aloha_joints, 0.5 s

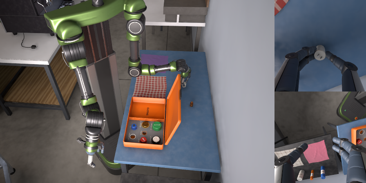R joints 18 27 111 157 103 25, 562 -420 281, 0 0 -100, -57 82 0, 66, tips 0 -42 145, 12 41 147, -12 40 146. L joints 47 -10 113 -30 -76 -132, 291 522 35, 0 0 -100, -9 100 0, 21, tips 0 20 145, 12 -18 146, -12 -18 146. Torso joints 673. Base. Camera 1193 -591 1334, -58 41 -70, 61 79 -5
[0.818, -0.170, 1.968, -0.516, -1.323, -2.297, 0.17, 0.000, 0.020, 0.145, 0.012, -0.018, 0.146, -0.012, -0.018, 0.146, 0.312, 0.467, 1.940, 2.733, 1.794, 0.436, 0.52, 0.000, -0.042, 0.145, 0.012, 0.041, 0.147, -0.012, 0.040, 0.146, 0.673, 0.000, 0.000, 0.000]

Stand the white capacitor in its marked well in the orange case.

[0.785, -0.181, 2.069, -0.527, -1.423, -2.310, 0.05, 0.000, 0.007, 0.140, 0.012, -0.007, 0.143, -0.012, -0.006, 0.142, 0.312, 0.467, 1.940, 2.734, 1.794, 0.436, 0.52, 0.000, -0.042, 0.145, 0.012, 0.041, 0.147, -0.012, 0.041, 0.146, 0.673, 0.000, 0.000, 0.000]
